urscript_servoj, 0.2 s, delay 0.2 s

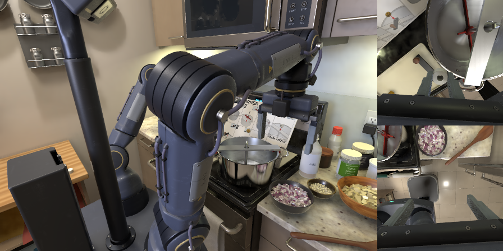R joints 18 -7 22 89 -18 98 1, 332 -298 344, 0 0 -100, 0 -100 0, 110. L joints -20 41 -1 68 -19 78 -20, 552 95 181, 0 0 -100, -69 -72 0, 29. Torso joints 570. Base. Camera -145 -499 585, 59 71 -37, 75 -65 -5
servoj([0.3122, -0.1219, 0.3807, 1.5561, -0.3067, 1.7158, 0.0238]) # right
rq_move(0) # right
servoj([-0.3467, 0.7205, -0.0251, 1.1811, -0.3257, 1.3663, -0.3482]) # left
rq_move(188) # left
set_torso([0.570])
set_base([0.000, 0.000, 0.0000])

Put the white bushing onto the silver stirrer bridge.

servoj([-0.4871, 0.8611, -0.0014, 0.8999, -0.3127, 1.5526, -0.2541]) # left
rq_move(255) # left
